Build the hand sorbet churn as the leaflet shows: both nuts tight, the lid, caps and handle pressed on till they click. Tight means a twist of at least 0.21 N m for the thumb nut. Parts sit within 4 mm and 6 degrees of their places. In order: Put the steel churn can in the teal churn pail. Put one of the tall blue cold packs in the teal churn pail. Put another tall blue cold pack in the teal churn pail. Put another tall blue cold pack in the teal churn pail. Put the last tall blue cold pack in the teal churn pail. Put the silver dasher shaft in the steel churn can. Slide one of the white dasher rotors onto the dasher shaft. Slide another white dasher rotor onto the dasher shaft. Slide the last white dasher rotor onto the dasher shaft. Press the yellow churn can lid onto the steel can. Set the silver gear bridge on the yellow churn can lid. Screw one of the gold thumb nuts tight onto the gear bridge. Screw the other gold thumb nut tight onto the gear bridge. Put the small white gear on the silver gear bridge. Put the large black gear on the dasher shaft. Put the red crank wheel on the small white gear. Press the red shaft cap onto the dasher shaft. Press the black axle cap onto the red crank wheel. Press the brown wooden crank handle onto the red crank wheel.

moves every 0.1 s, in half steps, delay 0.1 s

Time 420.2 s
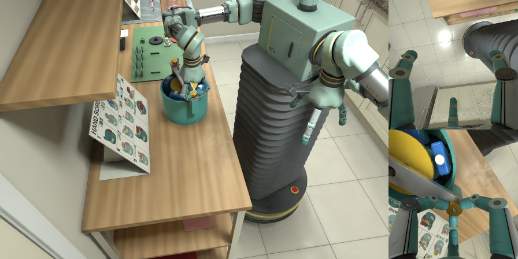C550 R495686450500600501534501406023t500482630i518510631m483510631e477644515 L583652381500600500451500587143t500582647i571459647m429459647e633629348

R499496502497612500500t500507496i486493492m511492492
R499496502497606500500i487494492m510493492
R499496502500576500500t500506497i488495493m510494493
Rt500506497i489495493m509495494
Rt500505497i489496494
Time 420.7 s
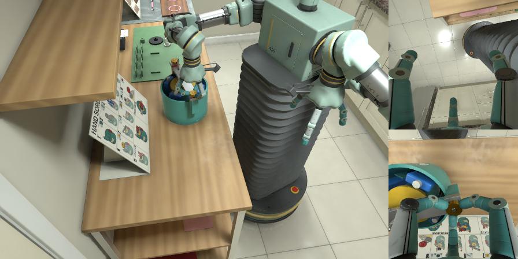C550 R495686450500600501454501411023t500481631i518510631m483509631e478650513 L583652381500600500451500587143t500582647i571459647m429459647e633629348

Ri490496494m508495494
hold
R499496502499492502500t500504498i492497496m506496496
R499496502499456502500t500502499i497499499m502499499e499496502
R499496502497414500500t500499500i501500500m500501500
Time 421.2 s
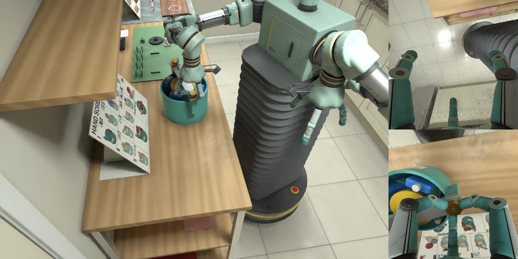C550 R495686449500600501454501411024t500480631i518510631m482509631e478650513 L583652381500600500451500587143t500582647i571459647m429459647e633629348

R498498503498380499500t500498500i502501500m499502500
R498498503500368500500m499502500
R500498503500368500500
R502498504500368500500
R502498504500370500500
